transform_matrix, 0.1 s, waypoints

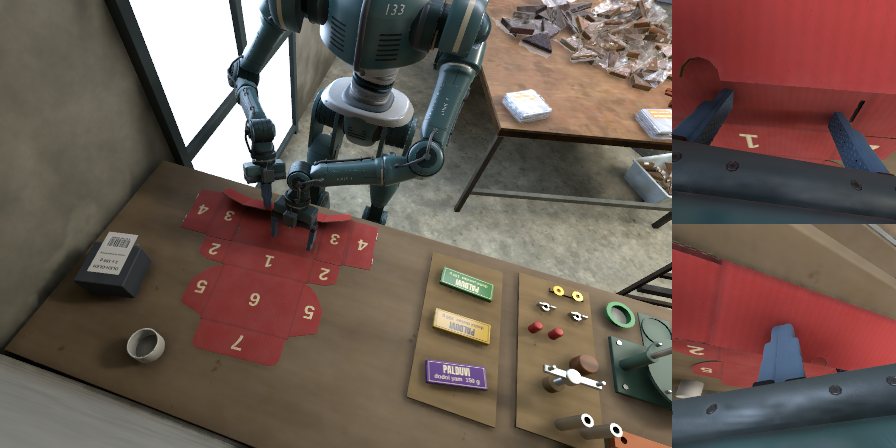R 409 -152 42, 43 21 -88, -66 74 -15, 0. L 481 -40 17, 31 -1 -95, 3 100 0, 100. Base. Camera 951 214 878, -54 -15 -83, -36 93 6
right matrix: -0.617 -0.656 0.435 0.409 -0.638 0.740 0.213 -0.152 -0.461 -0.146 -0.875 0.042; gripper: 0.000
left matrix: -0.950 0.028 0.311 0.481 0.027 1.000 -0.008 -0.040 -0.312 0.001 -0.950 0.017; gripper: 0.100
base: 0.000 0.000 0.000

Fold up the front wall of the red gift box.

right matrix: -0.624 -0.660 0.418 0.413 -0.633 0.741 0.224 -0.152 -0.457 -0.125 -0.880 0.032
left matrix: -0.954 0.035 0.296 0.477 0.039 0.999 0.008 -0.038 -0.296 0.020 -0.955 0.006
base: 0.001 0.000 0.000
